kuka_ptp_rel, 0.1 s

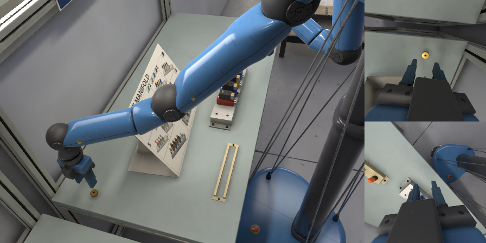R joints 14 -20 132 0 -111 92, 294 -270 140, 0 0 -100, -96 27 0, 33. L joints 40 42 42 0 -84 61, 526 588 95, 0 0 -100, 98 19 0, 43. Torso joints 831. Base. Camera -110 828 953, 44 -52 -73, -82 -56 -9

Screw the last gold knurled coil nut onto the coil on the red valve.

L: PTP_REL {A1 0.00, A2 0.06, A3 -0.06, A4 -0.01, A5 -0.01, A6 0.00}
